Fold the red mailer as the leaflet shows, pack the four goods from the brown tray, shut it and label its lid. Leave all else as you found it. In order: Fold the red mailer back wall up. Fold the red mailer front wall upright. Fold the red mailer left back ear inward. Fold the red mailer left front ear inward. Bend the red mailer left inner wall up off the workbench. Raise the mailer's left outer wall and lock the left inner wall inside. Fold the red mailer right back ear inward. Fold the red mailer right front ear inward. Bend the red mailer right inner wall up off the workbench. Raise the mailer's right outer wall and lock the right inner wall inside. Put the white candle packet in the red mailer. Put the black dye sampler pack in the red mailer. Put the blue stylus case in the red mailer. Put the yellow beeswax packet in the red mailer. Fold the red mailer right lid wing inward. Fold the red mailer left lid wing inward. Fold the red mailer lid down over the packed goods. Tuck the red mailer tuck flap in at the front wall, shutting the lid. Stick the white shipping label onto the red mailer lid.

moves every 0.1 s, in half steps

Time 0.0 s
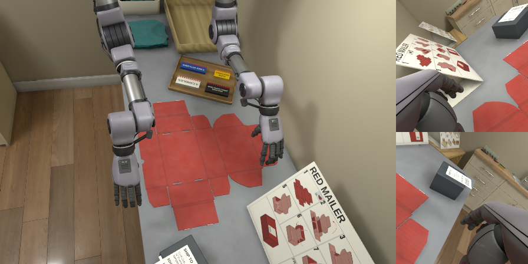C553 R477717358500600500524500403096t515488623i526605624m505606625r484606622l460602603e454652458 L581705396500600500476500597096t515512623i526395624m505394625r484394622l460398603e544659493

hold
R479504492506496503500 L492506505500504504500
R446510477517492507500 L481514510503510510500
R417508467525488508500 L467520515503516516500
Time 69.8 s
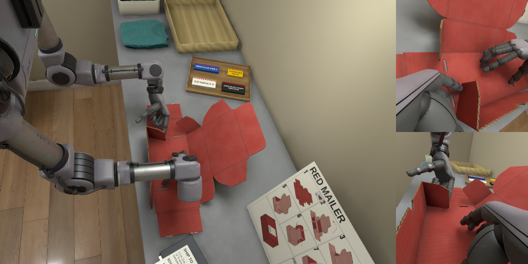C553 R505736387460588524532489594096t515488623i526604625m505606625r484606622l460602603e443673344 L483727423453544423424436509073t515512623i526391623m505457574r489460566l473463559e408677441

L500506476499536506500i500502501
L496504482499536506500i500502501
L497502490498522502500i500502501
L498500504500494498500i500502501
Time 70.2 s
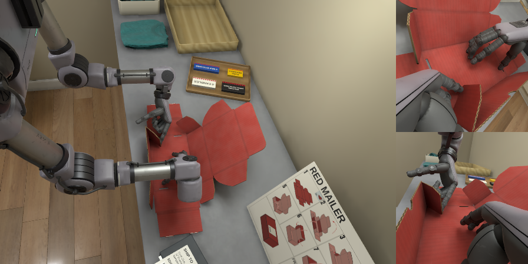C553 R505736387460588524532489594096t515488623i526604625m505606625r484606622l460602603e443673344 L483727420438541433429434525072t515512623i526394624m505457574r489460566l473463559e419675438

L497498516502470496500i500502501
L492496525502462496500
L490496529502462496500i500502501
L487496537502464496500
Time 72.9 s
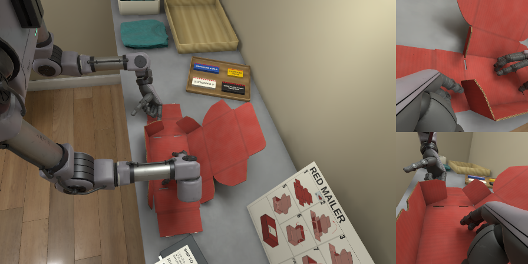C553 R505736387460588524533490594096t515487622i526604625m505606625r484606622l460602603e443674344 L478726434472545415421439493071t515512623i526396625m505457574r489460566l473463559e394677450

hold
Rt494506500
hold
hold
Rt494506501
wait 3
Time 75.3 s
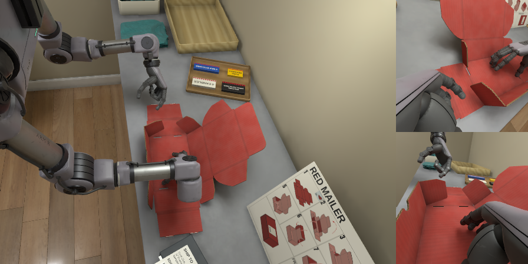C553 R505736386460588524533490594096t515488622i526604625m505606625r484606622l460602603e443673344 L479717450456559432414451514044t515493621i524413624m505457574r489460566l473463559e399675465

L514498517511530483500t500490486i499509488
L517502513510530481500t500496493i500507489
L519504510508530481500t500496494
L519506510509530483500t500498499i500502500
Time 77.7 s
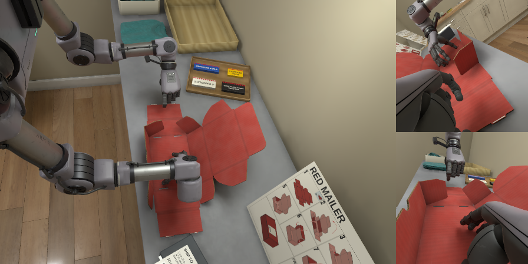C553 R505736386459588524533490594096t515488622i526604625m505606625r484607622l460602603e443673344 L495731464499600495480505598029t516484609i524423609m505457574r489460566l473462560e419673463

L498548502
L498552496500504498500
L498536496
hold
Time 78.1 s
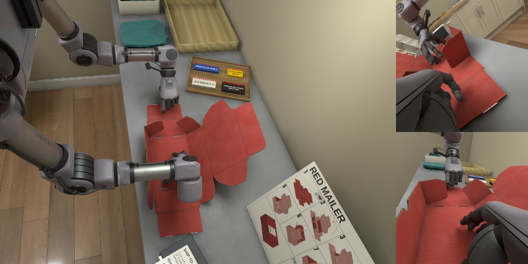C553 R505736386460588524533490594096t515488622i526604625m505606625r484607622l460602603e443673344 L495740464501600494484506598029t516484609i524423609m505457574r489460566l473462560e422672463

hold
L498500500
hold
hold
hold
hold
hold
hold
hold
hold
hold
Rr501493502
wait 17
L494506499500498500500
L490512497
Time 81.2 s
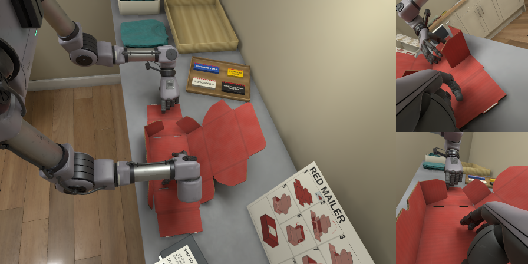C553 R505736386460588524533490594096t515488622i526604625m505606625r484606622l460602603e443673344 L495740464501600495483505598029t516484609i524423609m505457574r489460566l473462560e421672463

L490510497500498500500
L496504498
L497504492
L499504486
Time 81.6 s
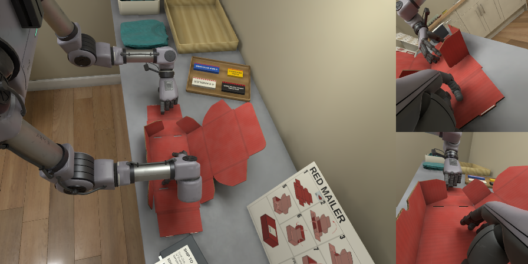C553 R505736386460588524533490594096t515487622i526604625m505606625r484606622l460602603e443673344 L494741463501600495482505598029t515484608i524424609m505457574r489460566l473462560e420673462

L500502482i500499501
L500502482
L501492486496500498500
L499482488492500499500
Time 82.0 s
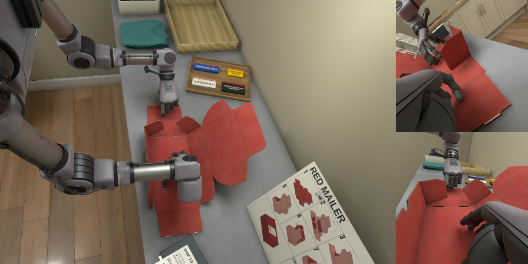C553 R505736386460588524533489594096t515487622i526604625m505606625r484606622l460602603e443674344 L494740460501600494482506598031t515485609i524423610m505457574r489460566l473462560e420673460

L499470488486500497500
L501466486480500496500
L501478488t500496498
L499492490
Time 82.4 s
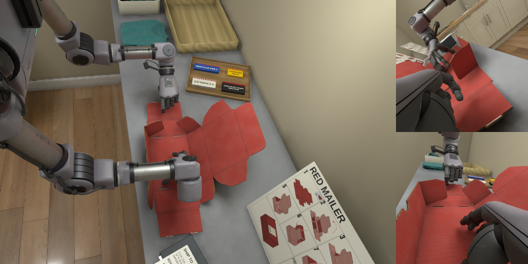C553 R506736387460588524533489594096t515487622i526604625m505606625r484606622l460602603e443674344 L494735459503599485482516597032t515487610i524423610m505457574r489460566l473462560e419673463

Rr500495501 L499498490496500500500t500495497
Lt500495497
Lt501494497
hold
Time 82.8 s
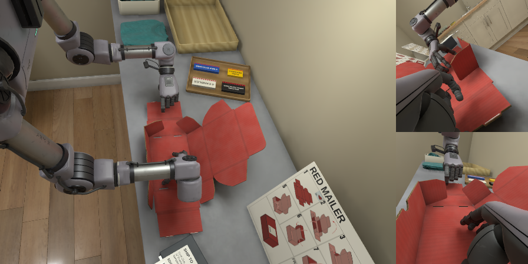C553 R506736387460588524533489594096t515487622i526604625m505606625r484606622l460602603e443674344 L494734459503599484482517597031t515486609i524423610m505457574r489460566l473462560e418673464

hold
hold
Rr500496502
Rt493507501 Lt501495498
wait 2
Rr500497501
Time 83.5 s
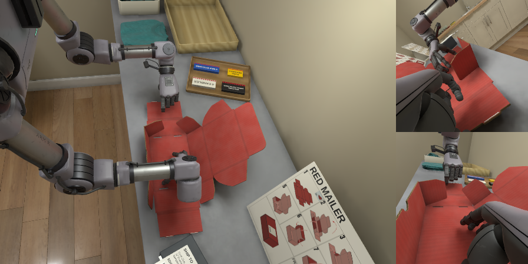C553 R506736387460588524533489594096t515487622i526604625m505606625r484605622l460602603e443674343 L494734459503599484482516597029t516484608i524423610m505457574r489460566l473462560e418673464

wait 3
Rr500498500
hold
hold
Rr500498501 Lt500496498
hold
Rr500498501
hold
Rr500499501
hold
L501498484494500499500
Rt494506501 L502484478482500496500
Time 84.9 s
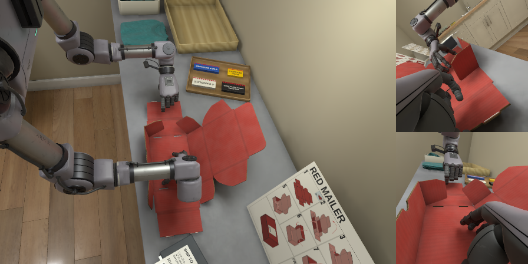C553 R506736387460588524533489594096t515487622i526604625m505606625r484606622l460602603e443674344 L494733459503598483482517597029t515484608i524423610m505457574r489460566l473462560e418673464

L504472472469500495500
L503470468463502493500
L503476466459502494500t500496499
L503484466459500494500
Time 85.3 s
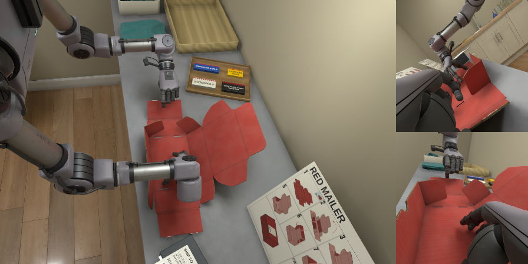C553 R506736387460588525534489594096t515486622i526604625m505606625r484605622l460602603e443674343 L495726456507592461484540590028t516482607i524423610m505457574r489460566l473462560e418671471

Rr500501500 L503490462461500493500
L504490455465500493500
Rr500501500 L506492449469500495500t499501502
Rr500501500 L505496445478500496500t498504503
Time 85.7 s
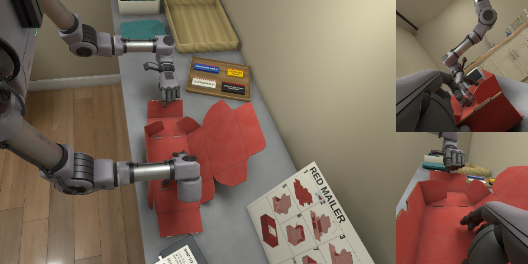C553 R506736386460588524533490594096t515488622i526604625m505606625r484607622l460602603e443674344 L496722447511580441486560579026t516480607i524423610m505457574r489460566l473462560e420670471

L508488453486500497500t499503502
L508492453488500497500
L508500451488500497500
L508508453486500497500
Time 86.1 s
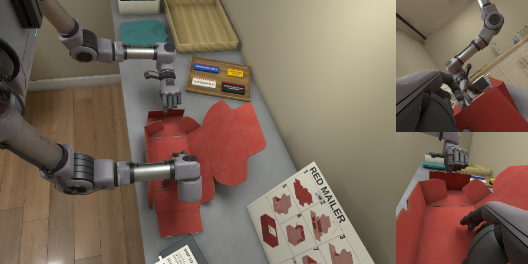C553 R506736386460588524533490594096t515488623i526604625m505606625r484607622l460602603e443674344 L498720438512574434487567573029t515484609i524423610m505457574r489460566l473462560e421672466

L505510463488500499500t500500499
L499500492496500500500t500499499
L495494516502500500500
Rr500498501 L492492529506500501500
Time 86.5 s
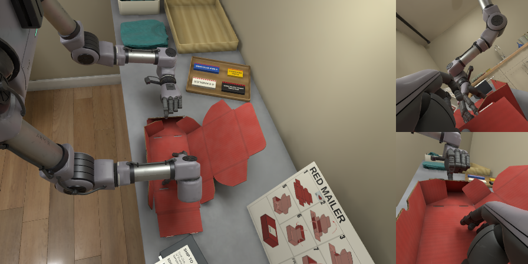C553 R506736386460588524533490594096t515488623i526604625m505606625r484607622l460602603e443673344 L499720434513571430487571570028t515483608i524423610m505457574r489460566l473462560e423671465

L493496531506500501500
L491500533506500501500
L491502535
L491504535502500500500t501499500
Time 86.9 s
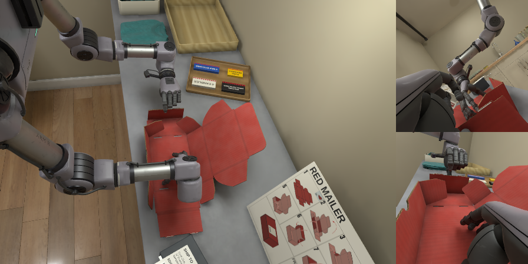C553 R506736386460588524533490594096t515488623i526604625m505606625r484607622l460602603e443674344 L498720440512573433487568572028t515483608i524423610m505457574r489460566l473462560e421671469

Rr500498500 L493508535
Rt495504500r500497500 L493514533
L491514531
Rr500497501 L481506532498500500500t500500501
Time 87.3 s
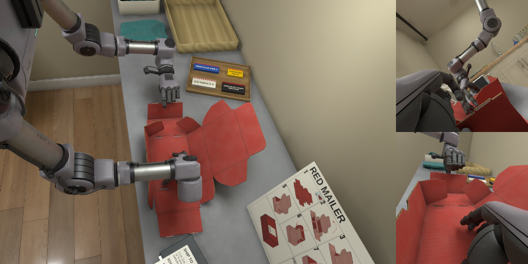C553 R506736386459588523533490594096t515488622i526604625m505606625r484607621l460602603e443673344 L496722448513574434487568573028t516482608i524423610m505457574r489460566l473462560e423669473

R490518501 L469494531492500499500t500501501
L456482526486500499500t500502501
Rt495505501r500496502 L455476518486500497500
L471486509490500499500
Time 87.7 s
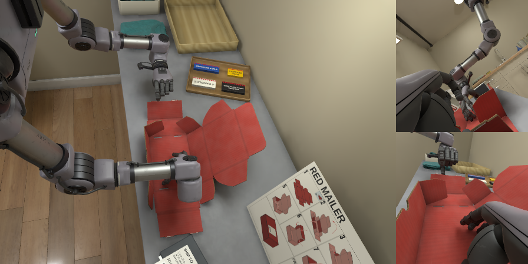C553 R506736386459588524533490594096t515488622i526604625m505606625r484607621l460602603e443673344 L489719453514568428488573567029t516484609i524423610m505457574r489460566l473462560e416668479

hold
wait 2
L498500500
hold
hold
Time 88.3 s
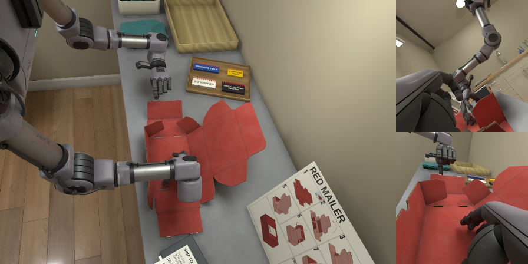C553 R506736386460588524533490594096t515488622i526604625m505606625r484607622l460602603e443674344 L488718453514567427488575565029t516484609i524423610m505457574r489460566l473462560e415668479

Lt500501502i500498504m500500503
Lt499506510i501490512m500497518r500501509l500501503
Lt499516514i501480514m500483538r500493535l501503520
Lt500523511i502478509m500452545r498467552l497482544
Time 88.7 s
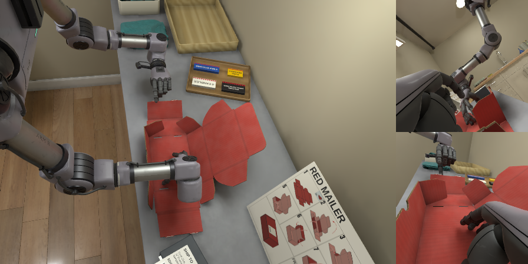C553 R506736386460588524533490594096t515488623i526604625m505606625r484607622l460602603e443674344 L488718453514567427488575565044t515491619i524411622m505454594r489462579l474465566e415668479

Lt500520505i501484502m500442531r496441543l489446542
Rr500496501 Li501492500r496447520l488440523
Lm500479501r497466503
Lt500502499r499484499l496483495
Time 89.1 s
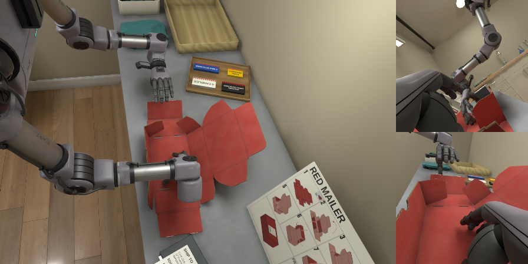C553 R506736386460588524533490594096t515488623i526604625m505606625r484607622l460602603e443674344 L488718453514567427488575565096t515511623i526394624m505395626r484399623l462405607e415668479

Ll498491496
Rt494505500
hold
hold
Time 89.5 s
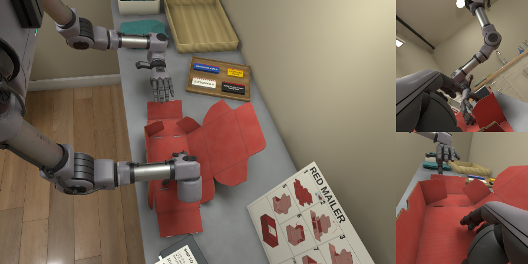C553 R506736386460588524533490594096t515488622i526604625m505606625r484607621l460602603e443673344 L488718453514567427488575565096t515512623i526394624m505394626r484394622l461399604e415668479

hold
hold
Rr500495501
hold
hold
hold
hold
Rr501494502
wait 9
Rr501494502
hold
hold
hold
Rr501493502
hold
hold
L487496515498500500500
L473490534496500498500
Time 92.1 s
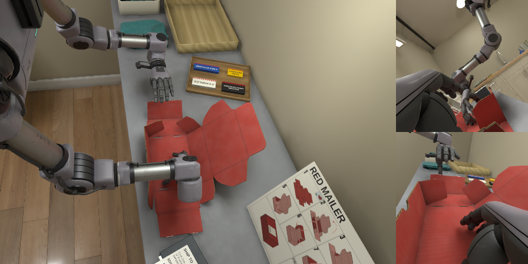C553 R506736386460588524533490594096t515488622i526604625m505606625r484607622l460602603e443673344 L487718454514566426488575565096t515512623i526394624m505394626r484394622l461399604e415668480

L473508533496500498500
L485536511
L497542488498502500500
L502534476
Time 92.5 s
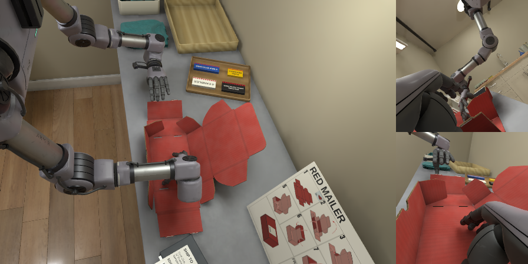C553 R506736386460588524533490594096t515487622i526604625m505606625r484606622l460602603e443674344 L484722458514564425488577563096t515512623i526394624m505394626r484394622l461399604e417667481

L503522470
L503512464
L505506463
L505504461
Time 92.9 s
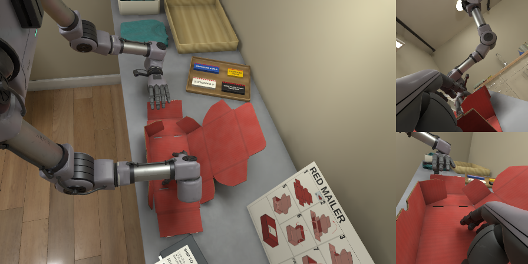C553 R506736386460588524533490594096t515487622i526604625m505606625r484606622l460602603e443674344 L485726450514564424489577563096t515512623i526394624m505394626r484394622l461399604e419669476

L505502463
L505502465
L504502472
L502502474
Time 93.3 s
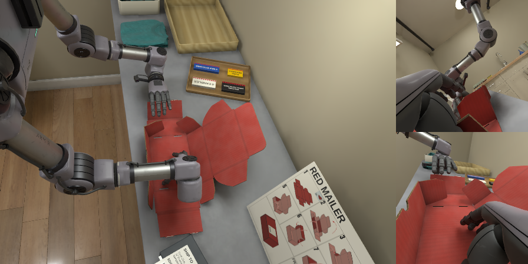C553 R506736386460588524533490594096t515487622i526604625m505606625r484606622l460602603e443674344 L486726442513564425489577563096t515512623i526394624m505394626r484394622l461399604e418671471

L502492480496500500500
L501480486494500499500
L499470490492500497500
L499466488490500497500t500498501
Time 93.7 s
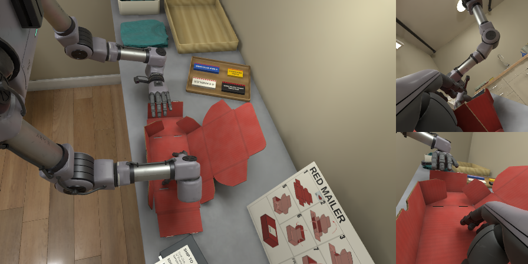C553 R506736386460588524533490594096t515487622i526604625m505606625r484606622l460602603e443674344 L487723439514562423489578561096t515514622i526394624m505394626r484394622l461399604e415672470

L501464486488500499500t500497501
L502464482490500499500t501495502
L502468478490500499500t501492502
L504472472488500499500t500491503
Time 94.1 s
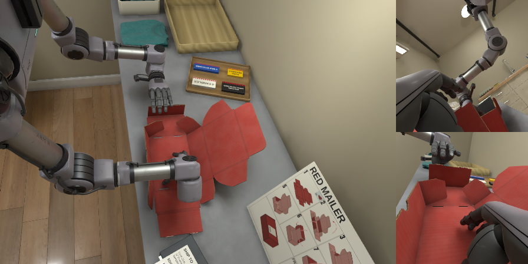C553 R506736386460588524533490594096t515487622i526604625m505606625r484606622l460602603e443674344 L487715436514557419490582557096t515518621i526394624m505394626r484394622l461399604e412672470

L505478465490500499500t500489503
L504484459t500489503
L504498453496500498500t500487503
L506514449496500498500t500488503
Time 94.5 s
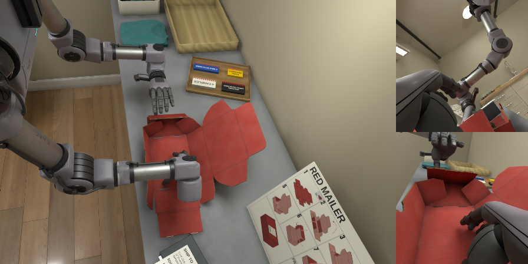C553 R506736387460589524533489594096t515486622i526604625m505606625r484604622l460602603e443673343 L489709431514557419490582556096t516515622i526394624m505394626r484394622l461399604e410673467

Rr500496502 L505520441t499490502
Rr500499501 L504518431t497493501
Rr500500501 L502520436t496495501
Rr500501500 L498524454482500498500t495500499
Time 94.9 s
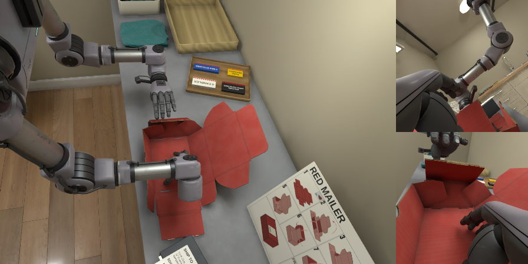C553 R507736387461589524534489594096t513486622i526604625m505606625r484603623l460602603e443673344 L491708425515560422490580559092t518501624i526394624m505394626r484394622l461399604e409675461

Rt497506501
Lt499501500
hold
Rt498503500 Lt500498501
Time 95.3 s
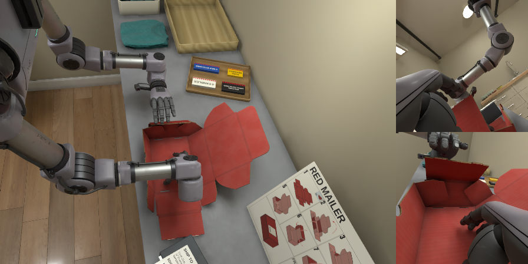C553 R506736386460589523533490594096t513489622i526604625m505606625r484606622l460602603e443673344 L491711420515555418490584554096t514509623i526394624m505394626r484394622l461399604e411675459

Rt498503501 Lt501498501
Rt499503501r500497500
Lt501499500
Rr500498500 Lt501499500
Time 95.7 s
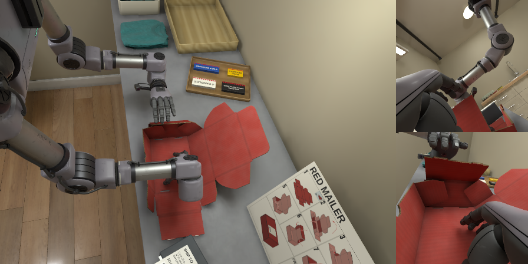C553 R506736387460589523533490594096t514489622i526604625m505606625r484606622l460602603e444673344 L491711421515554417490584553096t514509623i526394624m505394626r484394622l461399604e411675460

Rt500504501 Lt501499500
hold
Rr500499501 Lt501499500
hold
Rt501503500 Lt502499500
Lt502498501
Rt501503501
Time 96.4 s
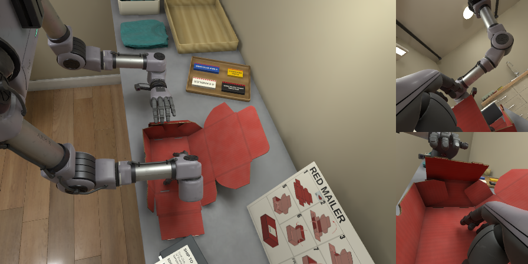C553 R506736386460589523532490594096t514489622i526604625m505606625r484606622l460602603e444673344 L491711421515554417491584553096t515510623i526394624m505394626r484394622l461399604e412675460

Rt501504501
hold
Lt501498500
Rt501504501
Rt502504501
Rr500499500
Lt501498501
L494502503
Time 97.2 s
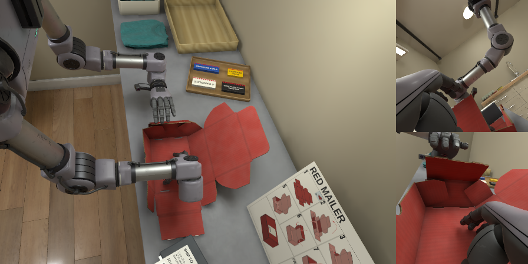C553 R506736386460589523532490594096t516490622i526604625m505606625r484606622l460602603e444673344 L491711421515554417491584553096t516509623i526394624m505394626r484394622l461399604e412675460

L493508513
Rt500503501 L492516523
L492520527500498500500t500499500
L490524527
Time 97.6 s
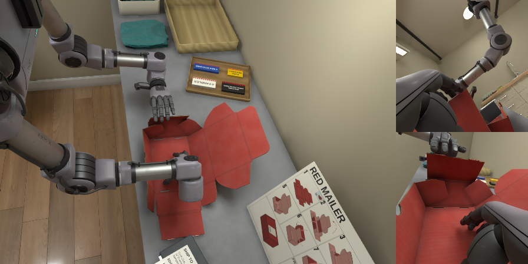C553 R506736386460589523532490594096t516490622i526604625m505606625r484606621l460602603e444673344 L490713424515554417490584553096t517508624i526394624m505394626r484394622l461399604e412674462

Rr500499501 L490524525
L492524525498500500500
L492522527496500500500
L491520531496500500500t499503500
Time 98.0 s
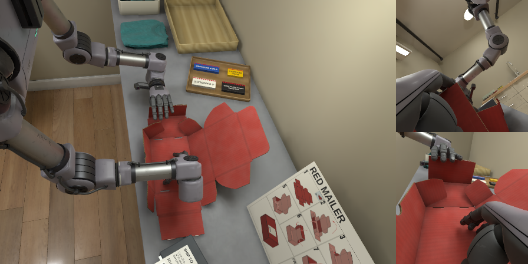C553 R506736386460589523532490594096t516490623i526604625m505606625r484606622l460602603e444673344 L489718430516553416490585552096t516508623i526394624m505394626r484394622l461399604e416673466

Rt499503501 L489516533496500498500t499504500
L490514529496500498500
L494508519
Rt499502500
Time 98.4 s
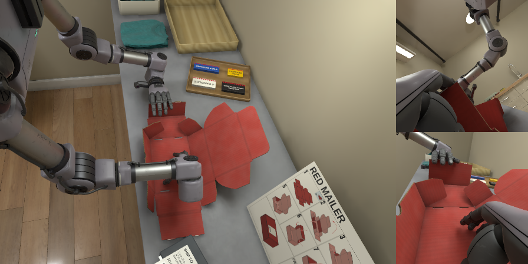C553 R506736386460589523532490594096t516490623i526604625m505606625r484606622l460602603e444673344 L488721436517550415491587549096t515512623i526394624m505394626r484394622l461399604e420671469

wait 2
Rt499503501
hold
L494502501
L492502501
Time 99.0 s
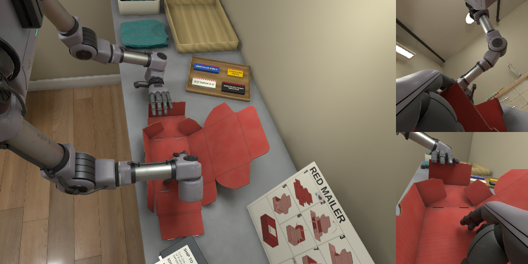C553 R506736386460589523533490594096t516490623i526604625m505606625r484606622l460602603e444673344 L488721436517550415491587549096t515512623i526394624m505394626r484394622l461399604e420671469

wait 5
Rt498502500
hold
Rr500500499
hold
Rr500499500
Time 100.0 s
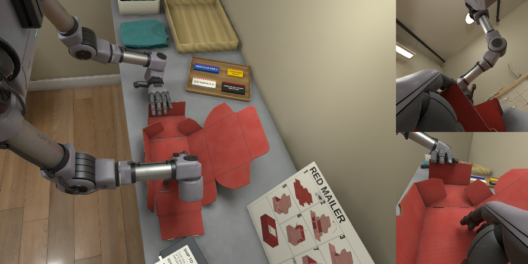C553 R506736386460589523532490594096t515490623i526604625m505606625r484607621l460602603e444673344 L487721436517550415491587549096t515512623i526394624m505394626r484394622l461399604e419671469

hold
Rt498503500
Rt498503501r500499501
hold
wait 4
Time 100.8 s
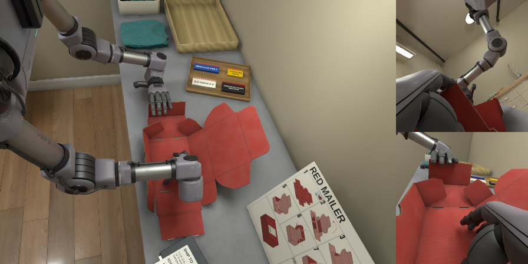C553 R506736386460589523533490594096t515490623i526604625m505606625r484606622l460602603e444673344 L487721436517550415491587549096t515512623i526394624m505394626r484394622l461399604e419671469

hold
hold
hold
hold
Rr500499501
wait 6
R484516501t499504501i500499500m500499500
R486502501t499509502i500496501m500496500r500496500l501497502
R490482501t500512501i499493500m500492500r501493500l501495503
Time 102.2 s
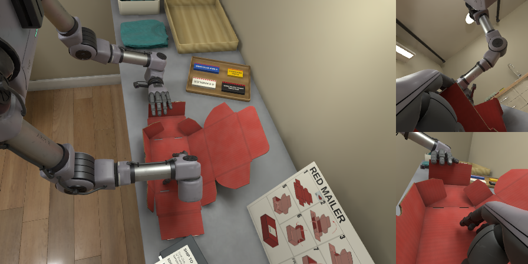C553 R505735386459588523533490594095t515492624i525600626m505605625r484606622l460602603e443674344 L487721436517550415491587549096t515512623i526394624m505394626r484394622l461399604e419671469

R502460502t500513501i499493499m500490500r501490500l502493504
R516446497502502500500t500504500i499494499m500489500r501490500l502492503
R523440486504506498500t500503500i500498499m500490500r501489500l502492503
R526438474506512495500t500502500i500496500m500495500r500496500l501494502
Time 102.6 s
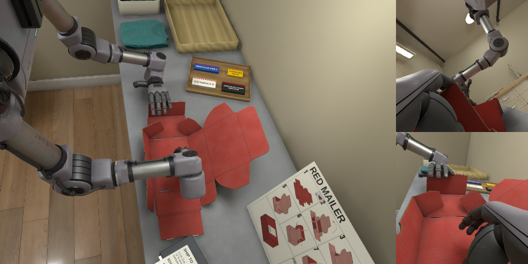C553 R508725385460588526535488593074t515503625i525593625m505592625r485592622l463592608e442674342 L487721436516550415491586549096t515512623i526394624m505394626r484394622l461399604e419671469

R531438463505514493500t500501500i500499500m500500501r500496500
R533442459507516493500t501516500i499492501m500497500
R535444459507516491500t500501500i500499500m500498500r500500499
R533452461507514491500t500504500i500497500r500499500
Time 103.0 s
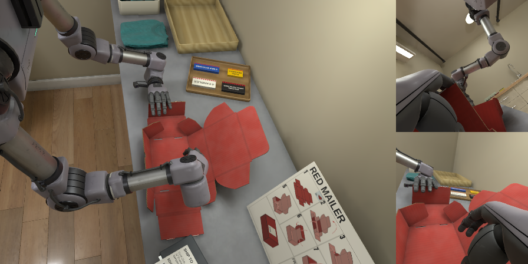C553 R515712377469589534545482588060t515512625i524587626m505588625r485589622l463588609e441674331 L487721436516550415491587549096t515512623i526394624m505394626r484394622l461399604e419671469

R520472476506510495500t500493499i500501499r500499500l500499501
R505492492502504500500
Rt500496500l500500501
hold
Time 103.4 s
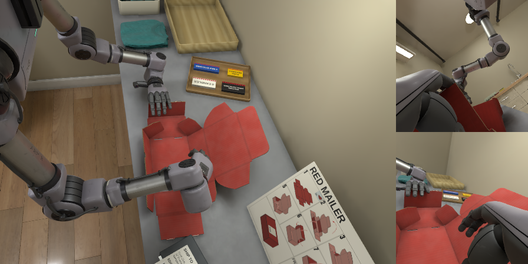C553 R518708374472589537548479585066t515506624i524588625m505588625r486588622l463588609e442674327 L487721436516550415491586549096t515512623i526394624m505394626r484394622l461399604e419671469

hold
R500500504 L500500502 B500499500
R499500508 L499500508 B500497500
R497500510 L497500512 B500494500
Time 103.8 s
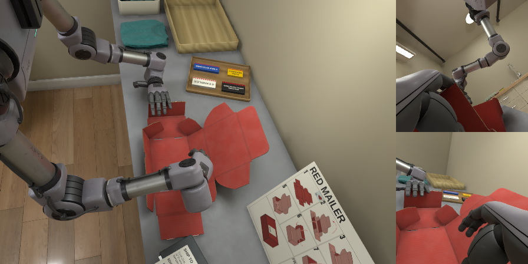C553 R518708374472589537548479585068t515505625i524588625m505588625r486588622l464587610e442674327 L487721436516550415491586549096t515512623i526394624m505394626r484394622l461399604e419671469

R495500514 L495502514 B501491500
R496500518 L495502516 B501489500
R496500522 L496500522 B501488500
R494502525 L494500527 B501487500
